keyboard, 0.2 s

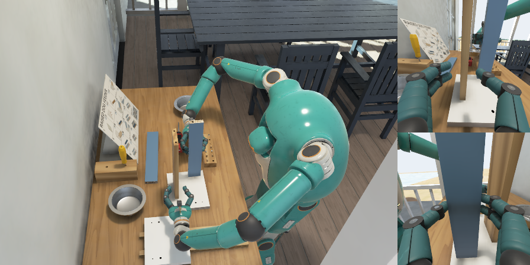R 23 1095 1058, 14 0 -99, -99 -1 -14, 53, tips 0 -35 145, 12 35 146, -12 35 146. L -49 1149 871, -15 -1 99, 99 1 15, 45, tips 0 32 146, 12 -31 147, -12 -30 147. Base. Camera 1283, 2 68 73, 100 -4 0

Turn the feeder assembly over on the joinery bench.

R> x15 L> a1 f2 w9
